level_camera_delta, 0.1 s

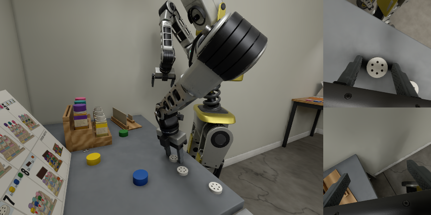R 8 91 938, -9 76 64, 99 0 15, 110. L 64 329 519, 20 96 19, 67 0 -74, 57. Base. Camera 344, 1 25 97, 100 -4 0

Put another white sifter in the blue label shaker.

L501500500500500500460 B500500500
